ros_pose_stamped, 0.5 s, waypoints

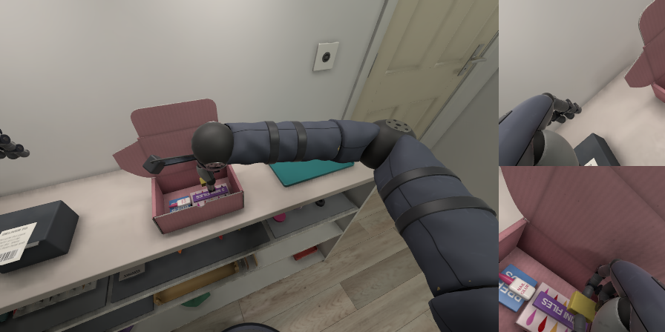R 483 76 891, 0 -1 -100, 96 30 0, 11, tips 17 29 106, 18 65 108, 6 45 63, -10 42 56, -22 42 51. L 365 369 1064, 0 0 -100, -98 -17 0, 96, tips 15 12 123, 21 -106 124, 4 -106 125, -13 -107 122, -28 -104 102. Base. Head -5 43. Camera 132 -6 1269, 73 -6 -68, -8 -100 0
right_pose: {position: {x: 0.4826, y: 0.0762, z: 0.8907}, orientation: {x: 0.593, y: 0.805, z: -0.001, w: 0.003}}
right_gripper: {position: 0.0110}
right_thumb: {thumb_x: 0.0174, thumb_y: 0.0289, thumb_z: 0.1063}
right_index: {index_x: 0.0181, index_y: 0.0647, index_z: 0.1079}
right_middle: {middle_x: 0.0065, middle_y: 0.0450, middle_z: 0.0625}
right_ring: {ring_x: -0.0104, ring_y: 0.0419, ring_z: 0.0562}
right_little: {little_x: -0.0219, little_y: 0.0419, little_z: 0.0509}
left_pose: {position: {x: 0.3645, y: 0.3691, z: 1.0639}, orientation: {x: 0.766, y: -0.643, z: 0.002, w: 0.001}}
left_gripper: {position: 0.0960}
left_thumb: {thumb_x: 0.0151, thumb_y: 0.0120, thumb_z: 0.1231}
left_index: {index_x: 0.0211, index_y: -0.1057, index_z: 0.1242}
left_middle: {middle_x: 0.0040, middle_y: -0.1062, middle_z: 0.1253}
left_ring: {ring_x: -0.0125, ring_y: -0.1069, ring_z: 0.1216}
left_little: {little_x: -0.0281, little_y: -0.1044, little_z: 0.1022}
base: {forward: 0.0000, left: 0.0000, turn_left: 0.000}
head: {pan: -0.079, tilt: 0.746}

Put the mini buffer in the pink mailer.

right_pose: {position: {x: 0.4848, y: 0.0761, z: 0.8410}, orientation: {x: 0.593, y: 0.805, z: -0.001, w: 0.003}}
right_gripper: {position: 0.0000}
right_thumb: {thumb_x: 0.0174, thumb_y: 0.0319, thumb_z: 0.1053}
right_index: {index_x: 0.0181, index_y: 0.0607, index_z: 0.1059}
right_middle: {middle_x: 0.0065, middle_y: 0.0450, middle_z: 0.0624}
right_ring: {ring_x: -0.0106, ring_y: 0.0421, ring_z: 0.0560}
right_little: {little_x: -0.0213, little_y: 0.0413, little_z: 0.0508}
left_pose: {position: {x: 0.3650, y: 0.3685, z: 1.0638}, orientation: {x: 0.766, y: -0.643, z: 0.001, w: 0.001}}
